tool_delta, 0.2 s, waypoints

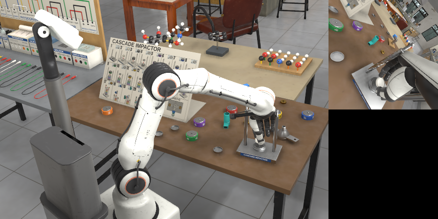R 327 1007 1387, 16 99 0, 7 -1 100, 31, tips 19 36 177, 30 89 179, 5 88 177, -18 82 173, -39 84 155. Base. Camera 1083, -4 52 85, 100 7 0

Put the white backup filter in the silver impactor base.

R501500502500499500485t502508499i500493498m500500500l500501500 B500500500
